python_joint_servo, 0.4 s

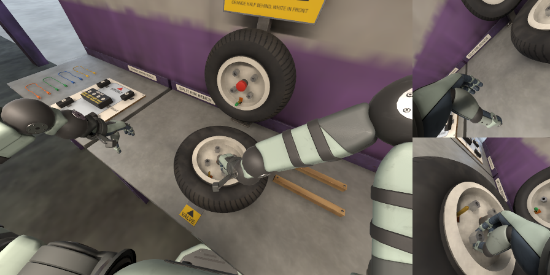R joints 131 4 45 127 34 25 -4, 421 -7 102, 1 0 -100, 90 43 1, 6, tips 4 25 103, 15 50 105, 6 38 52, -9 37 47. L joints 169 80 29 125 69 4 -53, 432 363 198, -1 1 -100, -100 6 1, 70, tips 13 2 105, 18 -81 105, 3 -81 105, -10 -81 102. Torso joints 766. Base. Camera 131 15 635, 64 10 -76, 16 -99 0
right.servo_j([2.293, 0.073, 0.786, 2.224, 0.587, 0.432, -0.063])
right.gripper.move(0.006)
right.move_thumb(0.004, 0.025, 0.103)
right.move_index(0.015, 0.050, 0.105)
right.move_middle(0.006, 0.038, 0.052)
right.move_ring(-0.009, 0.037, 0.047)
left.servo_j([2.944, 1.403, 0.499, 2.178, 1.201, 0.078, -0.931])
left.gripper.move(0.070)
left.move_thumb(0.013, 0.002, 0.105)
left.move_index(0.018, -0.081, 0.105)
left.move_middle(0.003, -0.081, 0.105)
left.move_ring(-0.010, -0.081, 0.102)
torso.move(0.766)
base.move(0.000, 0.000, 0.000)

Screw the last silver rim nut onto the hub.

right.servo_j([2.354, 0.095, 0.811, 2.237, 0.598, 0.372, -0.051])
right.gripper.move(0.008)
right.move_thumb(0.004, 0.024, 0.103)
right.move_index(0.015, 0.051, 0.105)
left.servo_j([2.945, 1.403, 0.499, 2.179, 1.202, 0.079, -0.930])
left.move_index(0.018, -0.080, 0.106)
left.move_middle(0.003, -0.080, 0.105)
